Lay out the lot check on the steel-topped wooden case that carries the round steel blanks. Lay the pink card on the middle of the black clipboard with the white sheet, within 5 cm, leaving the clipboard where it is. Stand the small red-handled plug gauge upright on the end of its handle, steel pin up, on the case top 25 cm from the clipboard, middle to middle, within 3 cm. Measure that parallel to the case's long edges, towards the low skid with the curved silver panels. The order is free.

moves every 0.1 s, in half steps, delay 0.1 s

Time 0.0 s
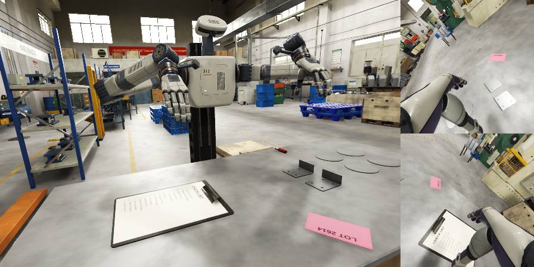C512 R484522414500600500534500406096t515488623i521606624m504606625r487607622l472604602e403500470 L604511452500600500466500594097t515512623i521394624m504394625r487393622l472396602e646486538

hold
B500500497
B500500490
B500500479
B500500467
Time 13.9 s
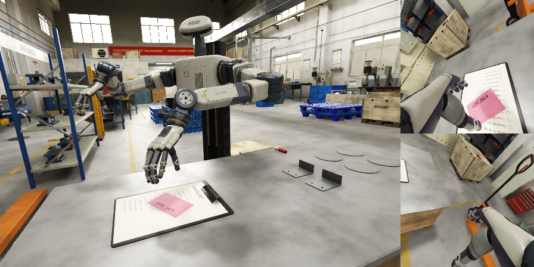C512 R374522489500600500448500414096t515488623i521606624m504606625r487607622l472604602e367500587 L471560392507600494564500576086t515503625i521403626m504403625r488403622l473406607e561502441

hold
hold
Lt500501500i499499500m500506499r500501500
Lt500504499i497496499m500527492r500519498l500502501
Lt500507499i496493499m501547471r501545483l503532500
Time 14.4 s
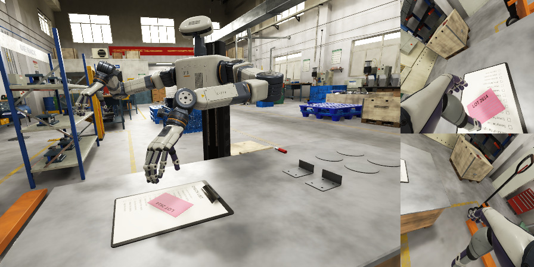C512 R374522489500600500448500414096t515488623i521606624m504606625r487607622l472604602e367500587 L470560392507600495564500576085t515504625i520402626m504407625r488404622l473406607e561502440

Lt500507498i496493498m502543455r502552458l506554480
Lt500505499i497496499r502534449l505547456
Lr501511464l501520457
Lm500502493l500501475
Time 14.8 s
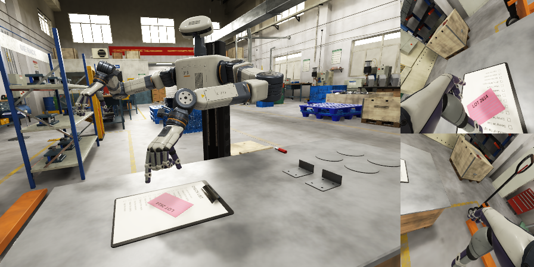C512 R374522489500600500448500414096t515488623i521606624m504606625r487607622l472604602e367500587 L470560392507600495564500576073t515512623i516394624m506456580r490460574l478463576e561502440

Lm500500495r500500496l501499491
Ll501500496 B500500501
B499501507
B498502517
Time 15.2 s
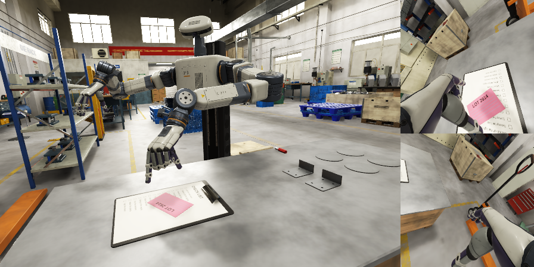C512 R374522489500600500449500414096t515488623i521606624m504606625r487607622l472604602e367500587 L471560392507600495564500577073t515512623i515394624m506456574r490460566l479461561e561502441

B496503530
B495504543
B494505554
B493506563
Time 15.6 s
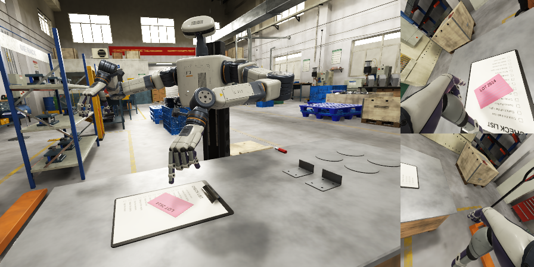C512 R384522477500600500457500410096t515488623i521606624m504606625r487607622l472604602e368500576 L490560390507600495556500583073t515512623i515394624m506456574r490460566l478461560e573502446

B492508570
B492509575
B492510579
B493510578
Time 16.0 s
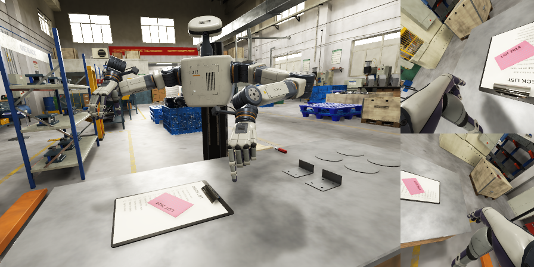C512 R410522455500600500477500403096t515488623i521606624m504606625r487607622l472604602e373500550 L532560391508600497538500592073t515512623i515394624m506456574r490460566l478461560e600502463

B494510578
B495510574
B495509567
B496509559
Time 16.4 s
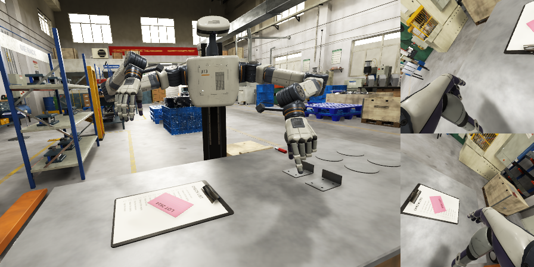C512 R443522436500600500499500400096t515488623i521606624m504606625r487607622l472604602e385500520 L575560401508600499517500599073t515512623i515394624m506456574r490460566l478461560e626502487

B498507548
B498505537
B499504526
B500502513
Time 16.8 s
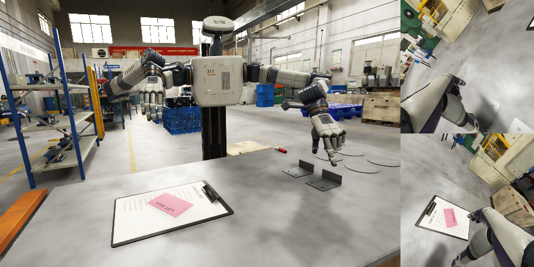C512 R464522428500600500513500401096t515488623i521606624m504606625r487607622l472604602e397500502 L600560412508600500503500600073t515512623i515394624m506456574r490460566l478461560e641502505

hold
hold
hold
hold
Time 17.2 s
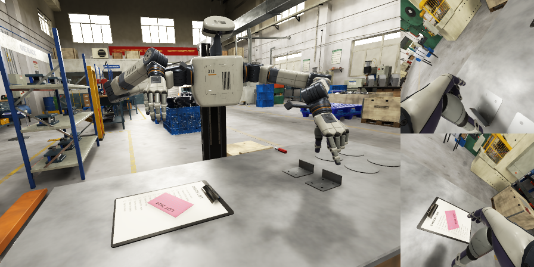C512 R466522428500600500514500401096t515488623i521606624m504606625r487607622l472604602e399500500 L602560413509600500502500600073t515512623i515394624m506456574r490460566l478461560e642502508

hold
hold
hold
L499498525500510500500t500492502i500507502
L499496555501520501500t500488502i500512502
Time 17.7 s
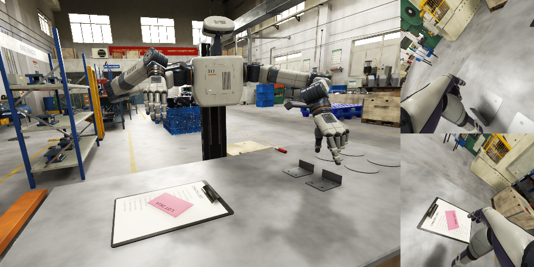C512 R466522428500600500514500401096t515488623i521606624m504606625r487607622l472604602e399500500 L602560413509600500502500600073t515512623i515394624m506456574r490460566l478461560e642502508

L501496581500528503500t500488501i500512501
L499494591500534503500t500490498i500511495
L499494596500536503500t500491493i500511490
L497494598503538503500t500489487i501513483
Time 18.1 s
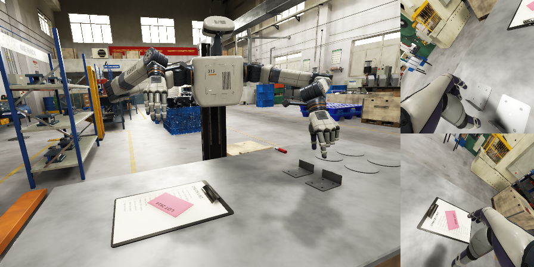C512 R466522428500600500514500401096t515488623i521606624m504606625r487607622l472604602e399500500 L602559426508600498520500598051t515498625i515410625m506456574r490460566l478461560e651501519

L500494600503538503500t501490484i501511487e542474578
L498496599503538503500t501489488i501509492e536474578
L498498599501538504500t501488494i501509498e530474578
L497500600503538503500t501490498i501505500
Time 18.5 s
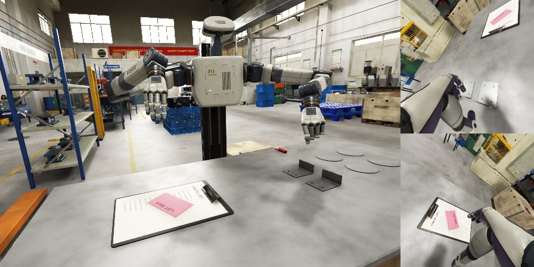C512 R466522428500600500514500401096t515488623i521606624m504606625r487607622l472604602e399500500 L602558446506600497544500590029t516484608i516425608m506456574r490460566l478461560e659497534

L498506599503536503500t500497499i500505500
L498508599504538504500
L498514599504538504500t500501500
L497516598503538503500t500498500
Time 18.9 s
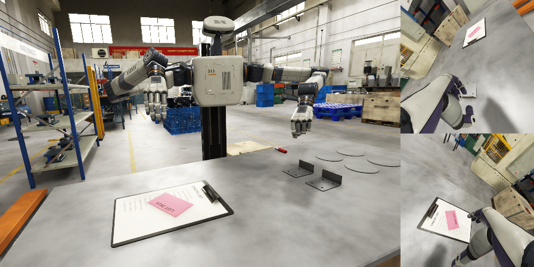C512 R466522428500600500514500401096t515488623i521606624m504606625r487607622l472604602e399500500 L601558466503600497565500576018t517476606i517432607m506456574r490460566l478461560e663493549

L497524598504538502500t501497500
L499526593504536502500t500499499i500503499r500500499l500500499
L500532589504536502500t500499500i500500501r501500500
L499536585503534503500t500498500i500502500m500500499r500500499
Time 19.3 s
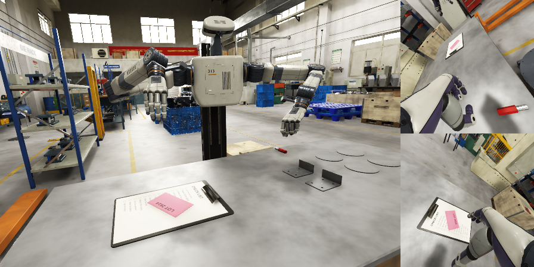C512 R466522428500600500514500401096t515488623i521606624m504606625r487607622l472604602e399500500 L600562485501600498583500556015t517474606i517433607m506456574r490460566l478461560e665489562

L498536569503530503500t500499501i500499501m500501500r500500501
L499528552503524500500i500499500m500500501
L499518531503516500500m500500501
L499510517
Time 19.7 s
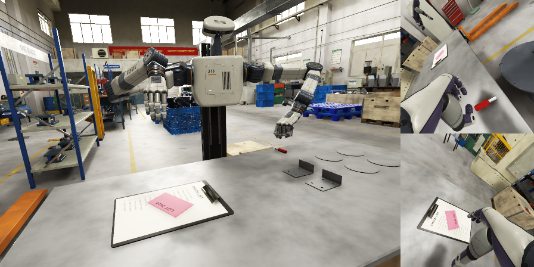C512 R466522428500600500514500401096t515488623i521606624m504606625r487607622l472604602e399500500 L600569501500600500593500537014t517473607i517433608m506457574r490460566l478461559e665487568

hold
hold
hold
L492512515
L486526532
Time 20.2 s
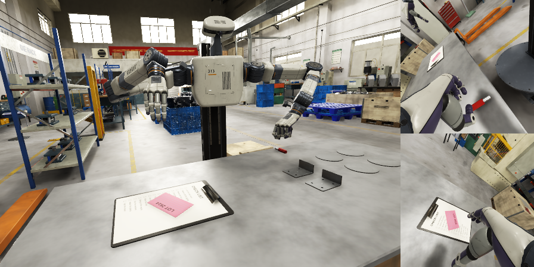C512 R466522428500600500514500401096t515488623i521606624m504606625r487607622l472604602e399500500 L600570502500600500594500535014t517473607i517433608m506456575r490460566l478461559e665487568

L484542539500502500500
L489550529
L494552517
L498546507
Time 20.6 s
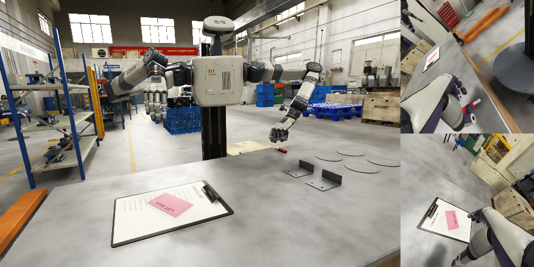C512 R466522428500600500514500401096t515488623i521606624m504606625r487607622l472604602e399500500 L597577508500600500594500535015t517473607i517433608m506456575r490460566l478461559e665488568

L499538501
L500528500
L500516500
hold
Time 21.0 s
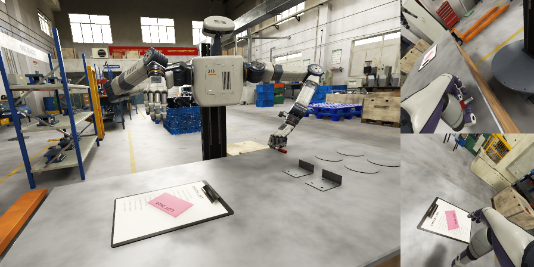C512 R466522428500600500514500401096t515488623i521606624m504606625r487607622l472604602e399500500 L597585509500600500594500534015t517473607i517433608m506456575r490460566l478461559e664491565

hold
hold
L501500499
L501504499
L501506499499500499500
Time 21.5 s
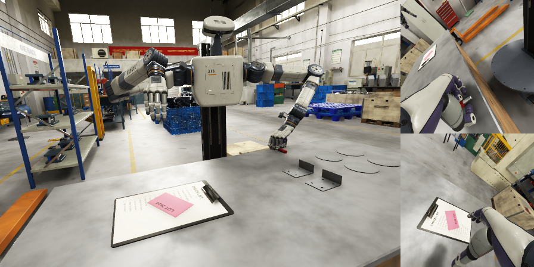C512 R466522428500600500514500401096t515488623i521606624m504606625r487607622l472604602e399500500 L597586509500600500594500534015t517473607i517433608m506456575r490460566l478461559e664491565

L500508500
L500508500
L500508500
L500500500
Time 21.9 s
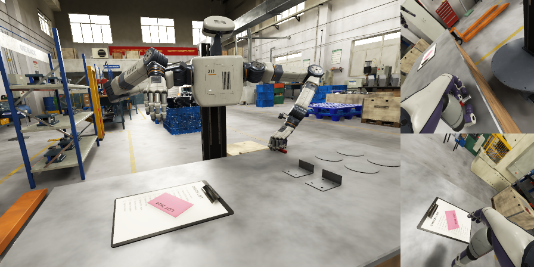C512 R466522428500600500514500401096t515488623i521606624m504606625r487607622l472604602e399500500 L597587509500600499594500535014t517473606i517433607m506456575r490460566l478461559e664492564

hold
hold
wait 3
Lt500496500i500503501
Lt500495500i500505501
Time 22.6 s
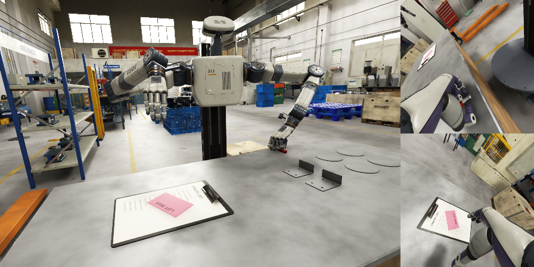C512 R466522428500600500514500401096t515488623i521606624m504606625r487607622l472604602e399500500 L597587509500600500594500534014t517473607i517433607m506456575r490460566l478461559e664492564

Li500505500
Li501505500
Lt501498500i501505500
Li501505500
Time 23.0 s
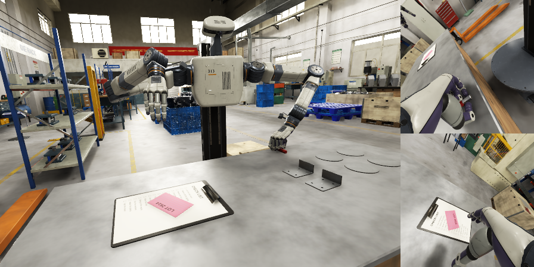C512 R466522428500600500514500401096t515488623i521606624m504606625r487607622l472604602e399500500 L597587509500600500594500534006t517468607i518439608m506457575r490460566l478461559e664492564

Lt500497500i500505500
Lt500497500i500505500
Lt500500499i500501499
Lt500498498i500502498m500500498r500500498l501499499
Lm500500497r500500497l501499497
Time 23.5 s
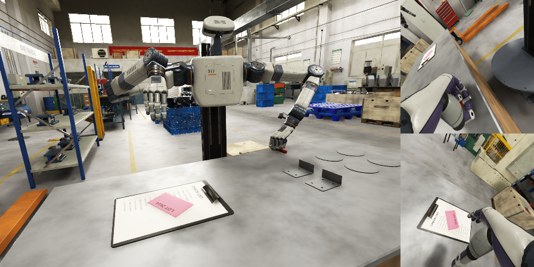C512 R466522428500600500514500401096t515488623i521606624m504606625r487607622l472604602e399500500 L597587509500600500594500534003t518467607i518443608m506457575r490460566l478461559e664492564

Lt500496498i500504499m500500497r500500497
Lm500500497r500500497l500500497
Lm500500497r500500497
Lm500500497r500500497l500500498
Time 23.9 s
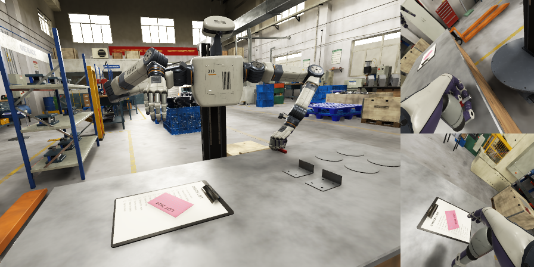C512 R466522428500600500514500401096t515488623i521606624m504606625r487607622l472604602e399500500 L597587509500600500594500534002t518466606i518443608m506456571r490460563l479460556e664492564

Lm500500497r500499497l500499498
L500496500
L500484500i501504498m500500497l500499499
L500470500m500499498r500499499
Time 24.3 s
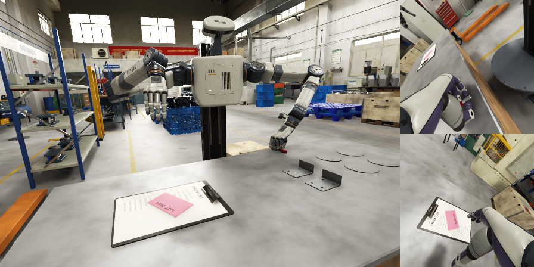C512 R466522428500600500514500401096t515488623i521606624m504606625r487607622l472604602e399500500 L597587509500600500594500534002t518466606i518443608m506456567r490459559l478460554e664492564

L500460500
L499458501
L500456500
L500456500
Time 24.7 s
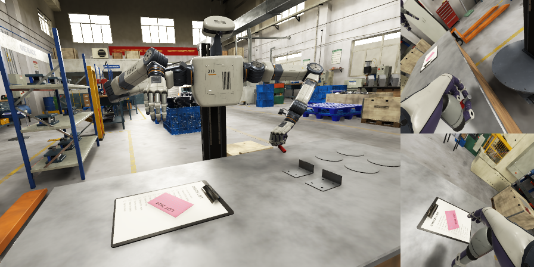C512 R466522428500600500514500401096t515488623i521606624m504606625r487607622l472604602e399500500 L597580509501600499594500534002t518466606i519443608m506455565r490458559l478459553e665488567

L499456499501498501500
L495452491501496501500
L488448481504494502500
L479444468504492502500
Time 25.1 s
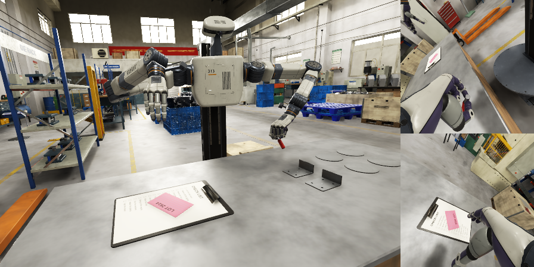C512 R466522428500600500514500401096t515488623i521606624m504606625r487607622l472604602e399500500 L597571508500600500593500536002t518466606i519443608m506455565r490458559l478459553e664485571

L465448450506490503500
L454456431505488506500
L444468415505488506500
L440478408507488505500
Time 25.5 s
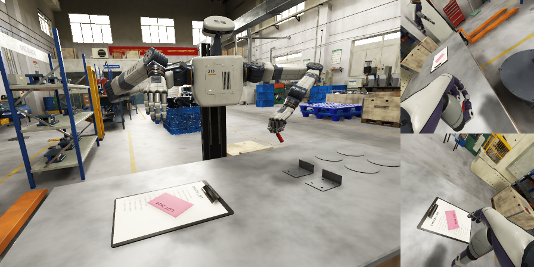C512 R466522428500600500514500401096t515488623i521606624m504606625r487607622l472604602e399500499 L590561499498600503591501542002t518466606i519443608m506455565r490458559l478459553e665488564

L436488404507486505500e480544383
L435494402505486506500
L435500402505486506500
L436500404505486506500
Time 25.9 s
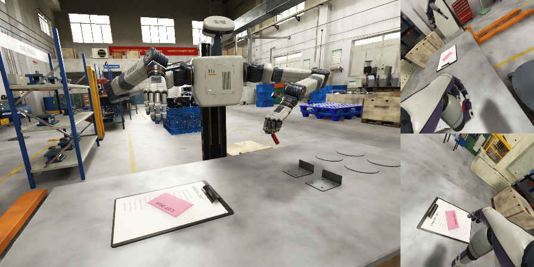C512 R466522428500600500514500401096t515488623i521606624m504606625r487607622l472604602e399500499 L578558480493599508587502550002t518466606i519443608m506455565r490458559l478459553e661497542

L436500404504486504500
L436500404504486504500
L436500404505486506500t501498499
L436500404504484507500
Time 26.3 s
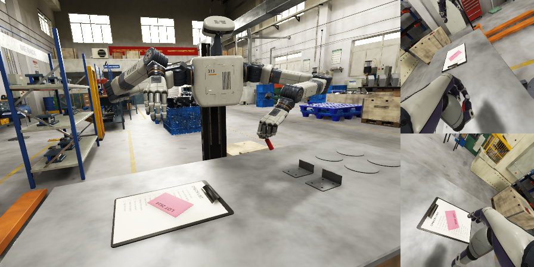C512 R466522428500600500514500401096t515488623i521606624m504606625r487607622l472604602e399500499 L565558461489599512582502558002t518466606i519443608m506455565r490458559l478459553e652504522

L438500405504486507500
L436500404503486506500e431510425
L436500404503486506500e427506429
L436500404503484506500e422506433
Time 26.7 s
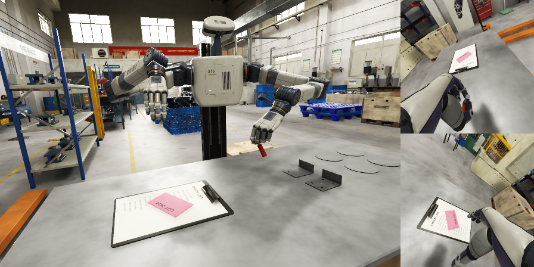C512 R466522428500600500514500401096t515488623i521606624m504606625r487607622l472604602e399500499 L552558442483598514575503566002t518466606i519444608m506455565r490458559l478459553e639508506

L436502404504484507500e416508438
L439508407504486507500e415510445
L447520416501488507500e417510454
L456534429500488506500e424518467
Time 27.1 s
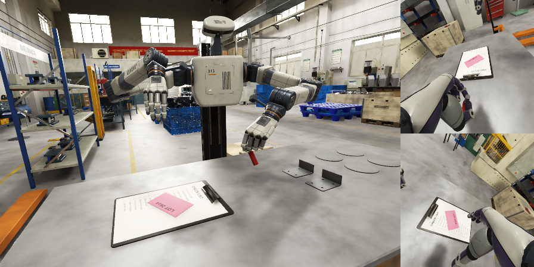C512 R466522428500600500514500401096t515488623i521606624m504606625r487607622l472604602e399500499 L537559421476596516568504574002t518466606i519444608m506455565r490458559l478459553e618510491

L467546446501490504500
L480552467500492503500
L491546481
L498536491
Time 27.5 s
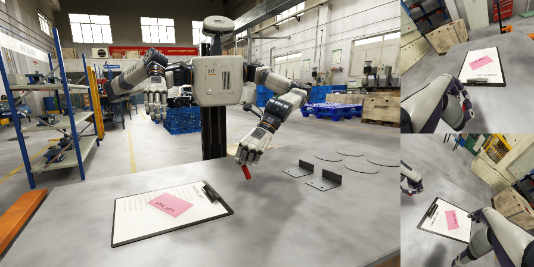C512 R466522428500600500514500401096t515488623i521606624m504606625r487607622l472604602e399499500 L531566412473595516563505577002t518466606i519444608m506455565r490458559l478459553e608513488

L499520499
L500510500
hold
hold
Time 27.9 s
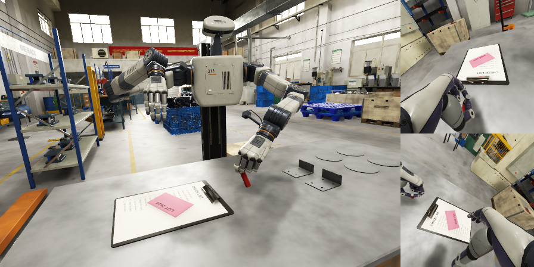C512 R466522428500600500514500401096t515488623i521606624m504606625r487607622l472604602e399499500 L531571410473595515563506578002t518466606i519444608m506455565r490458559l478459553e606516488

hold
L501498499508500509500
L503498497516500521500
L503500497520500525500
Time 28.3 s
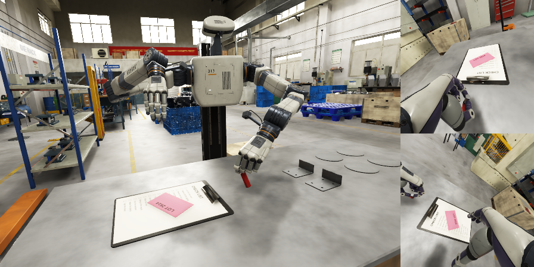C512 R466522428500600500514500401096t515488623i521606624m504606625r487607622l472604602e399499500 L531571410471594516562506578002t518466606i519444608m506455565r490458559l478459553e605516488

L501500499520500525500
L501498499520500525500
L503500497520500525500
L503500497519500523500
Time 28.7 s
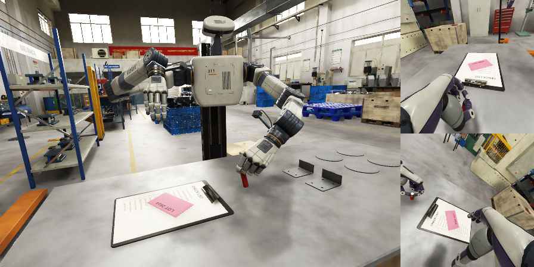C512 R466522428500600500514500401096t515488623i521606624m504606625r487607622l472604602e399499500 L531571410455584529561506579002t518466606i519444608m506455565r490458559l478459553e601520488

L501500499517500522500
L500500500513500515500
L500500500507500507500
hold
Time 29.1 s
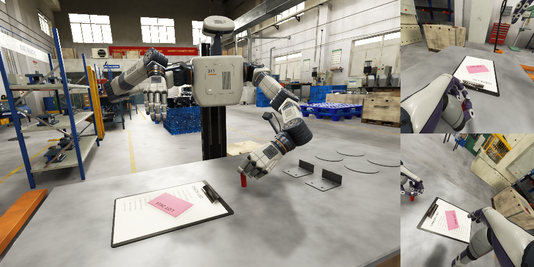C512 R466522428500600500514500401096t515488623i521606624m504606625r487607622l472604602e399499500 L531571411444573538561505579002t518466606i519444608m506455565r490458559l478459553e594521487

hold
hold
L500500500501500501500
L500504500504500504500
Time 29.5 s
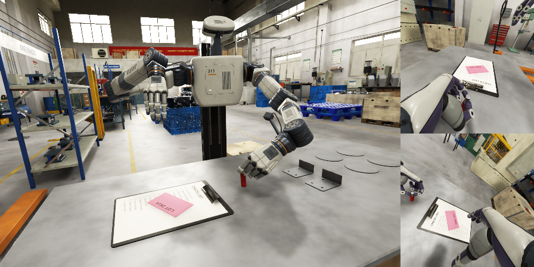C512 R466522428500600500514500401096t515488623i521606624m504606625r487607622l472604602e399499500 L530570410443572539561505579002t518466606i519444608m506455565r490458559l478459553e593521487

L499508499507500507500
L499510499508500509500
L499508499507500507500
L500508500
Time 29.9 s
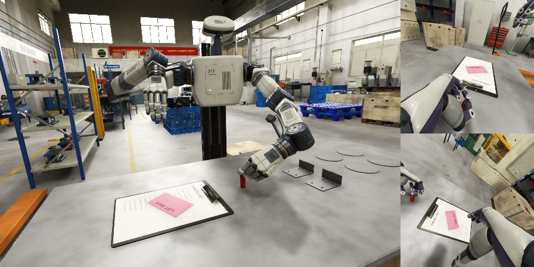C512 R466522428500600500514500401096t515488623i521606624m504606625r487607622l472604602e399499500 L530572410440568542560505580002t518466606i519444608m506455565r490458559l478459553e587519485

L500508500t499498499
L500508500
L499508501
L500510503
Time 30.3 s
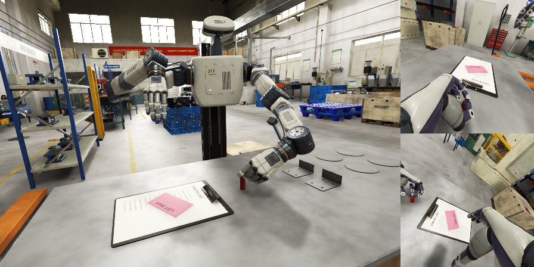C512 R466522428500600500514500401096t515488623i521606624m504606625r487607622l472604602e399499500 L530573410438566543560505580002t518466606i519444608m506455565r490458559l478459553e581516484

L500498500
hold
L501498499
hold
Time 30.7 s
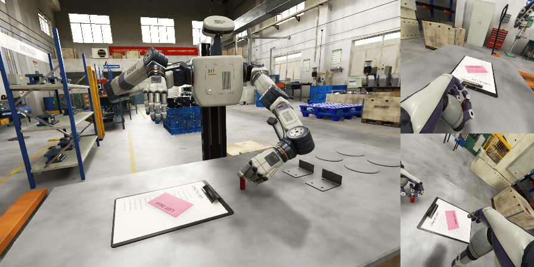C512 R466522428500600500514500401096t515488623i521606624m504606625r487607622l472604602e399499500 L530573410439566543560504580002t518466606i519444608m506455565r490458559l478459553e582517484

hold
hold
Lt500499500i500503498
L500500500t500499500i500501500
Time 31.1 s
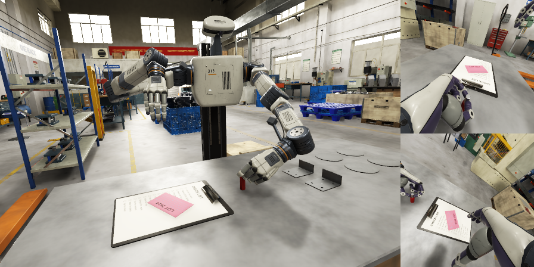C512 R466522428500600500514500401096t515488623i521606624m504606625r487607622l472604602e399499500 L530573410439566543560504580002t517466606i519444608m506455565r490458559l478459553e582517484

Lt500502500i500498500
Lt500504500i500496500
Lt500506500i499492500m500500501r500500501l500500501
Lt499509500i498488500m500501505r500502503l500500502
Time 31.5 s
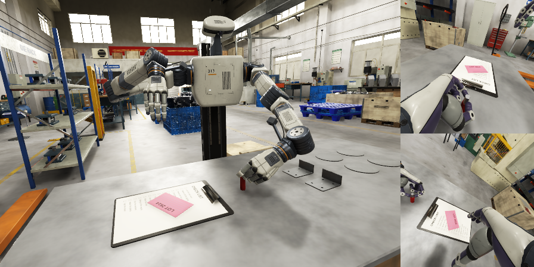C512 R466522428500600500514500401096t515488623i521606624m504606625r487607622l472604602e399499500 L530573410439566543560504580009t517470607i518439608m506455566r490458559l478459553e582517484

Lm500500506r500502503
Lt499503500m500500506r500502503
Lm500500504r500500502l500500502
Lr500500502
